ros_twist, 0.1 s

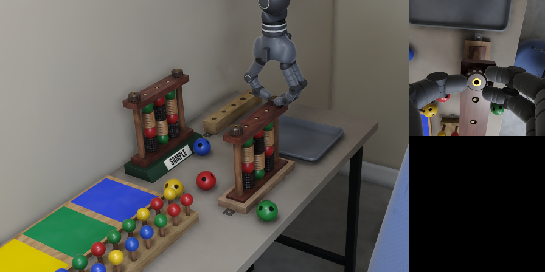R 610 -162 207, 1 0 -100, -99 -15 -1, 20, tips 0 -24 158, 15 20 161, -15 18 161. Base. Camera -247 945 840, 63 -62 -46, -73 -68 -7

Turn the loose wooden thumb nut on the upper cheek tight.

twist: {linear: {x: 0.000, y: 0.000, z: 0.000}, angular: {x: 0.01, y: -0.02, z: -0.04}}
gripper: {position: 0.005}
thumb: {thumb_x: 0.000, thumb_y: 0.000, thumb_z: 0.000}
index: {index_x: 0.000, index_y: 0.000, index_z: 0.000}
middle: {middle_x: 0.000, middle_y: 0.000, middle_z: 0.000}
cmd_vel: {linear: {x: 0.000, y: 0.000}, angular: {z: 0.00}}
